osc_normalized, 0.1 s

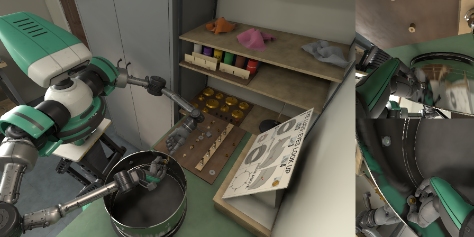R 448 -34 113, 15 99 -1, 31 -5 -95, 11, tips 17 29 107, 17 65 108, 6 44 74, -10 40 66, -22 39 59. L 460 12 115, -17 -99 0, 53 -9 85, 0, tips 17 -39 124, 16 -54 125, 7 -45 62, -10 -43 56, -22 -42 51. Base. Camera 660 -491 833, -23 70 -68, 95 31 0

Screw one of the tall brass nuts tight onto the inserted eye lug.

[0.000, 0.000, 0.000, 0.000, 0.000, 0.000, 0.83, 0.000, 0.016, 0.000, 0.003, -0.015, 0.000, 0.000, 0.000, 0.000, 0.000, 0.000, 0.000, 0.000, 0.000, 0.000, 0.000, 0.000, 0.000, -0.001, -0.015, 0.000, 1.00, 0.000, 0.000, 0.000, 0.000, 0.000, 0.000, 0.000, 0.000, 0.000, 0.000, 0.000, 0.000, 0.000, 0.000, 0.000, 0.000, 0.000, 0.000]
